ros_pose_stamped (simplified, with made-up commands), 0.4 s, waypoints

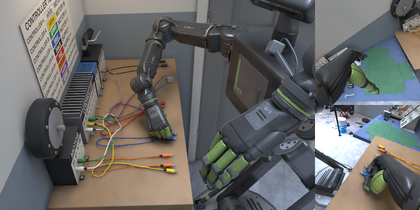R 304 -124 865, -41 9 -91, 16 99 2, 0, tips 18 35 106, 19 56 105, 6 44 70, -10 41 62, -22 40 57. L 328 335 1232, 0 0 -100, -100 0 0, 96, tips 15 12 123, 21 -106 124, 4 -106 125, -13 -107 122, -28 -104 102. Base. Camera 540 620 1634, -19 -76 -63, -96 26 -2
right_pose: {position: {x: 0.3036, y: -0.1239, z: 0.8653}, orientation: {x: -0.078, y: -0.974, z: -0.028, w: 0.212}}
right_gripper: {position: 0.0000}
right_thumb: {thumb_x: 0.0180, thumb_y: 0.0349, thumb_z: 0.1061}
right_index: {index_x: 0.0192, index_y: 0.0562, index_z: 0.1052}
right_middle: {middle_x: 0.0064, middle_y: 0.0435, middle_z: 0.0702}
right_ring: {ring_x: -0.0096, ring_y: 0.0406, ring_z: 0.0624}
right_little: {little_x: -0.0217, little_y: 0.0397, little_z: 0.0566}
left_pose: {position: {x: 0.3276, y: 0.3345, z: 1.2323}, orientation: {x: 0.707, y: -0.707, z: 0.001, w: 0.001}}
left_gripper: {position: 0.0960}
left_thumb: {thumb_x: 0.0150, thumb_y: 0.0120, thumb_z: 0.1231}
left_index: {index_x: 0.0211, index_y: -0.1057, index_z: 0.1242}
left_middle: {middle_x: 0.0040, middle_y: -0.1062, middle_z: 0.1253}
left_ring: {ring_x: -0.0126, ring_y: -0.1069, ring_z: 0.1215}
left_little: {little_x: -0.0282, little_y: -0.1044, little_z: 0.1022}
base: {forward: 0.0000, left: 0.0000, turn_left: 0.000}

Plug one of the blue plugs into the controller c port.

right_pose: {position: {x: 0.3032, y: -0.1243, z: 0.8657}, orientation: {x: -0.078, y: -0.974, z: -0.027, w: 0.212}}
right_gripper: {position: 0.0047}
right_thumb: {thumb_x: 0.0179, thumb_y: 0.0311, thumb_z: 0.1069}
right_index: {index_x: 0.0188, index_y: 0.0604, index_z: 0.1053}
right_middle: {middle_x: 0.0064, middle_y: 0.0435, middle_z: 0.0710}
right_ring: {ring_x: -0.0097, ring_y: 0.0404, ring_z: 0.0623}
right_little: {little_x: -0.0217, little_y: 0.0397, little_z: 0.0574}
left_pose: {position: {x: 0.3292, y: 0.3338, z: 1.2321}, orientation: {x: 0.707, y: -0.707, z: 0.001, w: 0.001}}
left_thumb: {thumb_x: 0.0150, thumb_y: 0.0119, thumb_z: 0.1231}
base: {forward: 0.0001, left: 0.0000, turn_left: 0.000}
